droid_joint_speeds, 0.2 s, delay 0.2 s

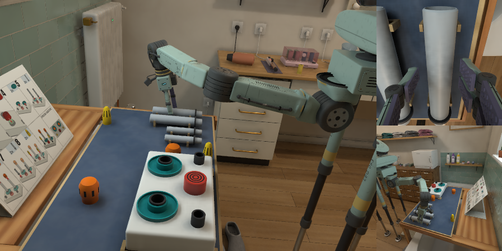R joints -6 100 93 62 68 100 -57, 753 -278 62, -24 0 -97, -1 -100 0, 54. Torso joints 575. Base. Camera 671 929 603, 0 -89 -46, -100 -4 8

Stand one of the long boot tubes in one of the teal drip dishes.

[0.00, -0.03, 0.02, 0.00, 0.02, -0.03, 0.01, 0.74, 0.000, 0.000, 0.000, 0.00]
